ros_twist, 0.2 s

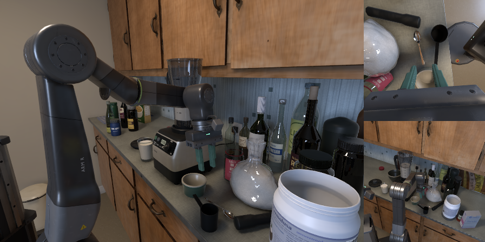R 355 283 151, 11 -9 -99, -78 -62 -3, 34. Camera 384 -287 450, -18 95 -25, 98 18 -3

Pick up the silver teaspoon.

twist: {linear: {x: 0.059, y: -0.025, z: -0.173}, angular: {x: -0.21, y: -0.04, z: 0.34}}
gripper: {position: 0.034}
